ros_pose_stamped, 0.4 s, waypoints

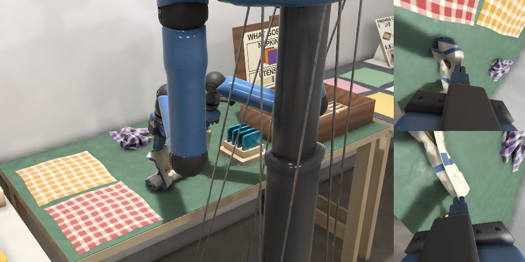R 344 -151 945, 35 -9 -93, 91 -21 36, 3. L 381 29 945, 35 -8 -93, 91 -21 36, 2. Base. Camera -680 1035 1678, 60 -68 -42, -75 -66 -1
right_pose: {position: {x: 0.3444, y: -0.1507, z: 0.9453}, orientation: {x: 0.771, y: 0.610, z: 0.111, w: 0.145}}
right_gripper: {position: 0.0026}
left_pose: {position: {x: 0.3808, y: 0.0291, z: 0.9449}, orientation: {x: 0.770, y: 0.611, z: 0.115, w: 0.144}}
left_gripper: {position: 0.0020}
base: {forward: 0.0000, left: 0.0000, turn_left: 0.000}

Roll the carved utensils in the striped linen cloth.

right_pose: {position: {x: 0.3677, y: -0.1558, z: 0.9704}, orientation: {x: 0.767, y: 0.608, z: 0.127, w: 0.163}}
right_gripper: {position: 0.0032}
left_pose: {position: {x: 0.4035, y: 0.0240, z: 0.9702}, orientation: {x: 0.766, y: 0.608, z: 0.131, w: 0.163}}
left_gripper: {position: 0.0031}
base: {forward: -0.0002, left: 0.0001, turn_left: 0.000}
